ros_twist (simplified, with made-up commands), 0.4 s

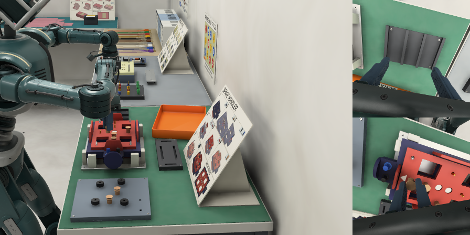R 349 -63 126, 1 -1 -100, -50 86 -1, 19. L 349 386 139, 1 0 -100, 2 100 0, 86. Base. Camera 427 -1732 763, 9 94 -34, 100 -9 2

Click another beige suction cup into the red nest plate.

right_twist: {linear: {x: -0.064, y: 0.205, z: -0.029}, angular: {x: 0.00, y: -0.03, z: 0.00}}
right_gripper: {position: 0.000}
left_twist: {linear: {x: 0.000, y: 0.000, z: 0.000}, angular: {x: 0.00, y: 0.00, z: 0.00}}
left_gripper: {position: 0.086}
cmd_vel: {linear: {x: 0.000, y: 0.000}, angular: {z: 0.000}}
